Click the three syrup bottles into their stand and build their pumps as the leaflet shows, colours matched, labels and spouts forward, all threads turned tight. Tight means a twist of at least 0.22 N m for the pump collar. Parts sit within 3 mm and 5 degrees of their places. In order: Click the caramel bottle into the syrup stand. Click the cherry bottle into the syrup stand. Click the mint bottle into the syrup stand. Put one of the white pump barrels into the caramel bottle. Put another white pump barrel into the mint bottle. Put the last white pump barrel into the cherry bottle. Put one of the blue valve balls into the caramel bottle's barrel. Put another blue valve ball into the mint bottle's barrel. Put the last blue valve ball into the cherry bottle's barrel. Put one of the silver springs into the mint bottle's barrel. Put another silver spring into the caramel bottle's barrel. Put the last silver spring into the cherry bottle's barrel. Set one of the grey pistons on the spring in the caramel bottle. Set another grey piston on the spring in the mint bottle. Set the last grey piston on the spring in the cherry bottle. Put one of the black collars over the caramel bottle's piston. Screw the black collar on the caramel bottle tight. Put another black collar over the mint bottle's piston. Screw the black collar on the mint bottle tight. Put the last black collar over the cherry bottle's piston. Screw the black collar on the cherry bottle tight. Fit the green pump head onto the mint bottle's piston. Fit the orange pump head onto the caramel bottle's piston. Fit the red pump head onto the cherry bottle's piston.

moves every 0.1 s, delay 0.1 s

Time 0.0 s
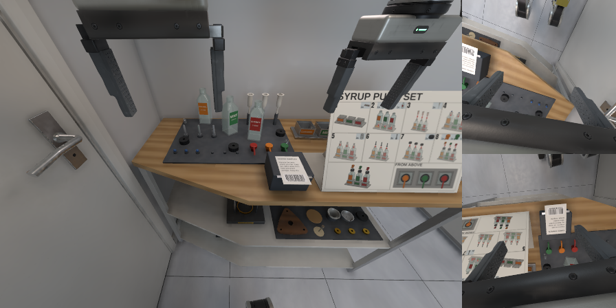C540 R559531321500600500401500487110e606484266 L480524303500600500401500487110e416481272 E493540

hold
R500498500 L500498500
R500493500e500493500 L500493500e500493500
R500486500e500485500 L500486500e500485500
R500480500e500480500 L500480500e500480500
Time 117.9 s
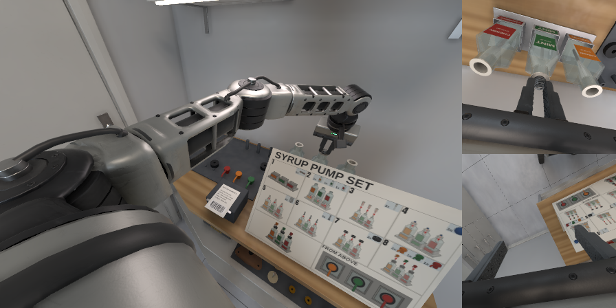C539 R608530239500600500428500570110e593484169 L586589363517595525417500556015e508531329 E544540

hold
hold
L500496500
L499489500
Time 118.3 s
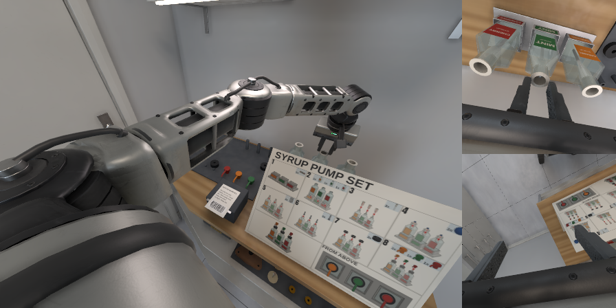C539 R608530239500600500428500570110e593484169 L586588363517595525417500556026e508531329 E544540

L493481502
L485477504
L475479508500499500506
L465488511500498500500e465489521
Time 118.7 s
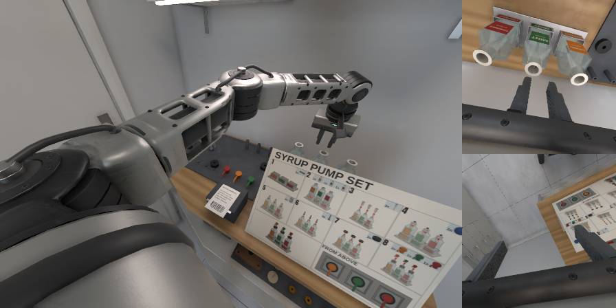C539 R608531240500600500428500570110e593484169 L579579365517595525417500556032e500526334 E544540

L458496513499498500500e458491521
L453502515499497500500
L451504515500497501500
L451502515500498501500
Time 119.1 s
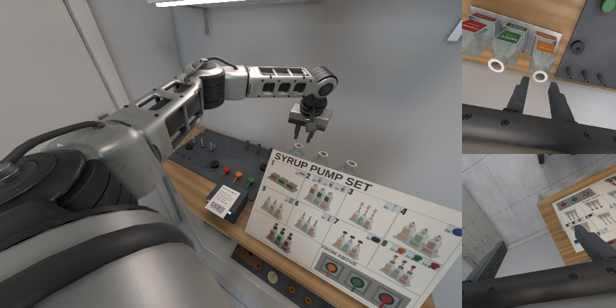C539 R608532239500600500428500570110e594485169 L559580371516595526415500553032e480525342 E544540

L451503515500498500500
L451503515500497500500e456501505
L451503515499497501500e456500501
L451503515499497500500e458502499
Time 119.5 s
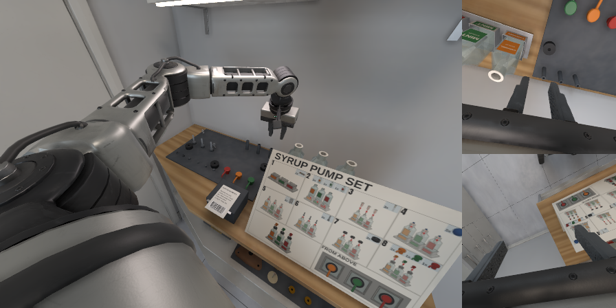C539 R608531239500600500428500570110e594485169 L537581378515595526413500549032e459525345 E544540

L451503515500497500500e458502496
L451503515
L452504515500498501500
L451504515499497501500
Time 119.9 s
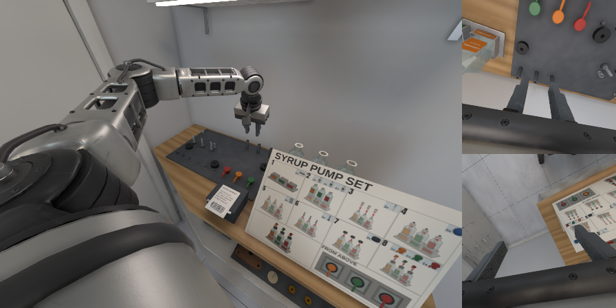C539 R608531239500600500428500570110e594485169 L515582384514595527411500546032e441527342 E544540

L451503515499497500500
L451503515500497500500
L451503515
L451503515500498500500
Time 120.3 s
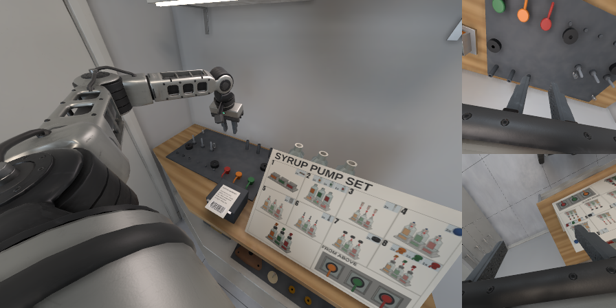C539 R608531239500600500428500570110e594485169 L496583390513595527410500543032e430529338 E544540

L451503515500497500500
L451503515500497501500
L452503515500497501500
L453503515500497500500
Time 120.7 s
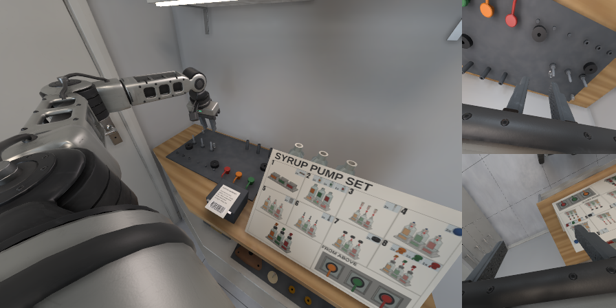C539 R608531239500600500428500570110e594485169 L471585398511596527408500539032e416531330 E544540

L461503512500498500500
L475502508
L487501504500499500500
L493500502
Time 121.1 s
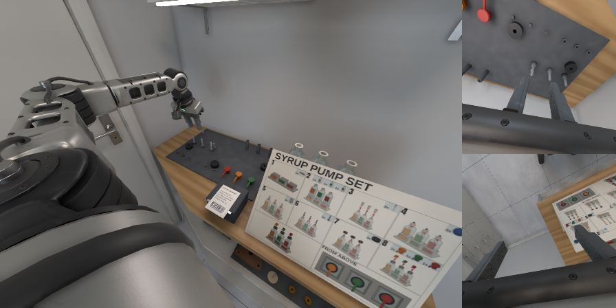C539 R608531239500600500428500570110e594485169 L459586401511596527407500537032e413532327 E544540

L496500501
hold
hold
hold
B500500498
